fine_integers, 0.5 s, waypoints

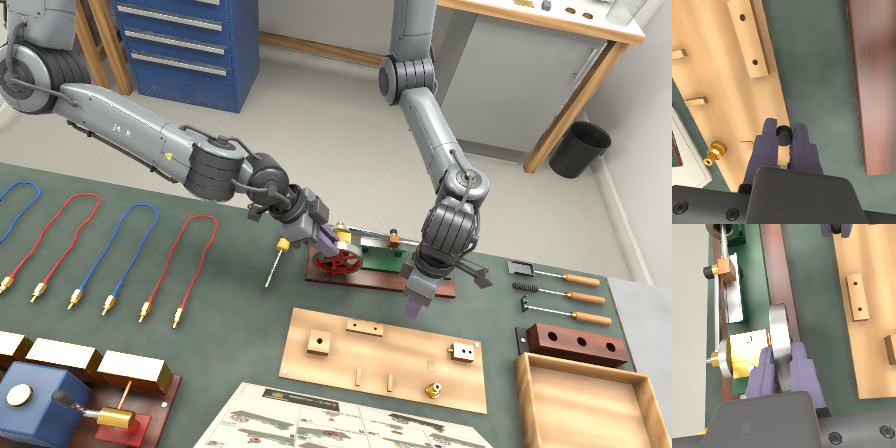R 342 132 119, 10 61 -78, 99 -16 -1, 16. L 459 287 76, 18 -3 -98, -80 58 -16, 15. Base. Camera 777 13 768, -59 16 -79, 10 99 13
34189,13163,11870,-19951,-16946,-6906,1584,45892,28670,7554,-13591,26628,-1625,1488,0,0,0

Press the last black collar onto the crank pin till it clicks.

33931,13005,10877,-20100,-17095,-6705,593,36098,27515,11756,-13615,22168,-5744,0,-29,-4,0
